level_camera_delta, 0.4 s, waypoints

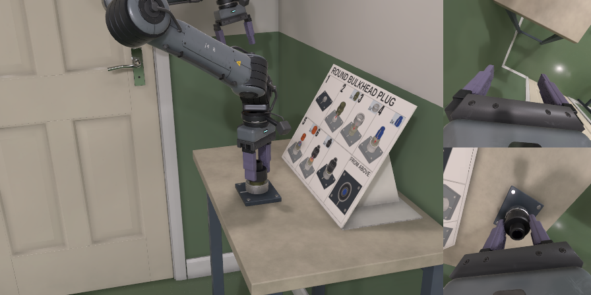R 66 519 1157, 0 100 0, -61 0 -79, 49. L 40 306 1695, 21 98 -8, -88 16 -44, 94. Base. Camera 584, -2 37 93, 100 4 0

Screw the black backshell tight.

R499500501500562501486 L500500500 B500500500
